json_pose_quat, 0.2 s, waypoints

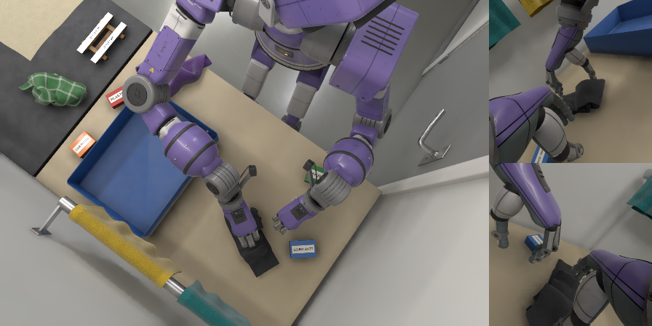R 488 111 81, 6 7 -100, 65 76 9, 84, tips 15 -3 124, 21 96 125, 3 96 125, -12 97 122. L 409 203 84, 0 0 -100, -91 43 0, 40, tips 15 -19 124, 21 -75 125, 4 -75 125, -12 -75 122. Base. Camera 498 108 1302, -13 -7 -99, -44 90 0
{"right": {"position": [0.488, 0.111, 0.081], "rotation": [0.014, 0.345, 0.937, 0.043], "gripper": 0.084, "thumb": [0.015, -0.003, 0.124], "index": [0.021, 0.096, 0.125], "middle": [0.003, 0.096, 0.125], "ring": [-0.012, 0.097, 0.122]}, "left": {"position": [0.409, 0.203, 0.084], "rotation": [0.001, -0.536, 0.844, 0.000], "gripper": 0.040, "thumb": [0.015, -0.019, 0.124], "index": [0.021, -0.075, 0.125], "middle": [0.004, -0.075, 0.125], "ring": [-0.012, -0.075, 0.122]}, "base": [0.000, 0.000, 0.000]}

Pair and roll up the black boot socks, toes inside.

{"right": {"position": [0.481, 0.097, 0.083], "rotation": [0.007, 0.378, 0.925, 0.020], "gripper": 0.085, "thumb": [0.015, -0.004, 0.124], "index": [0.021, 0.097, 0.125], "middle": [0.004, 0.097, 0.125], "ring": [-0.012, 0.098, 0.122]}}
